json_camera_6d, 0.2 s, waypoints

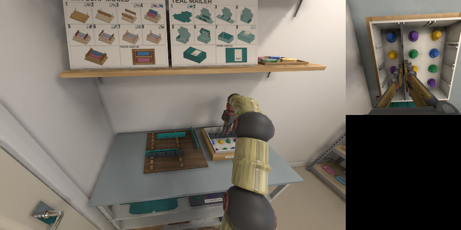R 390 135 911, -1 83 56, 11 55 -83, 4. Base. Camera 707, 0 -83 -56
{"arm": {"position": [0.390, 0.135, 0.911], "rotation": [0.994, -0.055, 0.095, 0.110, 0.553, -0.826], "gripper": 0.004}, "base": [0.000, 0.000, 0.000]}

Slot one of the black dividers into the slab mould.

{"arm": {"position": [0.389, 0.140, 0.914], "rotation": [0.994, -0.056, 0.094, 0.110, 0.555, -0.825], "gripper": 0.000}, "base": [0.000, 0.000, 0.000]}
